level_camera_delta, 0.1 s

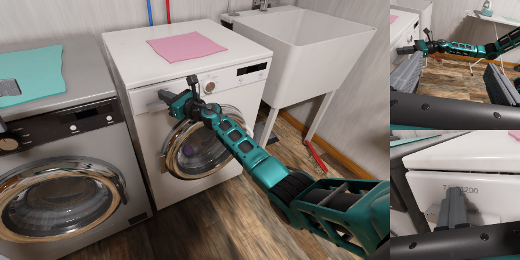R -110 378 591, -76 7 64, 64 -6 77, 0. L -298 183 262, 92 13 37, 38 -1 -93, 94. Camera 1175, 0 67 74, 100 0 0

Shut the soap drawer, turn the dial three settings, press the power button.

R498500505500500500501 L500500500
